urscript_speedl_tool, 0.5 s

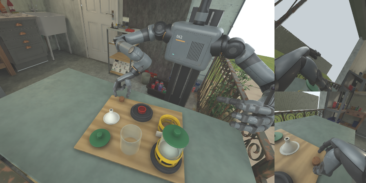R -46 440 553, 0 91 -42, -99 6 13, 31, tips 17 14 124, 26 78 125, 6 44 75, -13 40 67. L 282 214 259, -95 1 31, 29 39 87, 96, tips 17 13 122, 29 -106 124, 6 -107 125, -18 -107 121. Camera 1286, 6 60 80, 100 -9 0

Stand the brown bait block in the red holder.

speedl(in_tool([0.000, 0.001, 0.021, 0.00, 0.00, 0.00]), a=5) # right
rq_move(255) # right
set_thumb([0.000, 0.031, 0.000]) # right
set_index([-0.003, -0.035, 0.002]) # right
set_middle([0.000, 0.000, 0.000]) # right
set_ring([0.000, 0.000, 0.000]) # right
speedl(in_tool([0.000, 0.000, 0.000, 0.00, 0.00, 0.00]), a=5) # left
rq_move(0) # left
set_thumb([0.000, 0.000, 0.000]) # left
set_index([0.000, 0.000, 0.000]) # left
set_middle([0.000, 0.000, 0.000]) # left
set_ring([0.000, 0.000, 0.000]) # left
